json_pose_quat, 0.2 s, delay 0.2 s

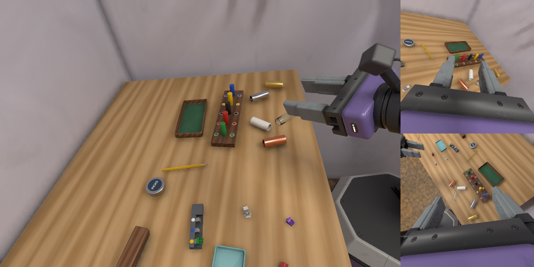R 513 -253 416, 40 55 -73, 79 -61 -2, 94. L 535 144 248, 59 -75 -30, -71 -66 25, 48. Camera 681 490 512, 9 -73 -67, -99 3 -17
{"right": {"position": [0.513, -0.253, 0.416], "rotation": [0.172, -0.837, -0.406, -0.324], "gripper": 0.094}, "left": {"position": [0.535, 0.144, 0.248], "rotation": [0.327, 0.765, -0.255, 0.493], "gripper": 0.048}}

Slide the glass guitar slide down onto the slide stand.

{"right": {"position": [0.513, -0.252, 0.416]}, "left": {"position": [0.521, 0.098, 0.197], "rotation": [0.215, 0.826, -0.167, 0.494]}}
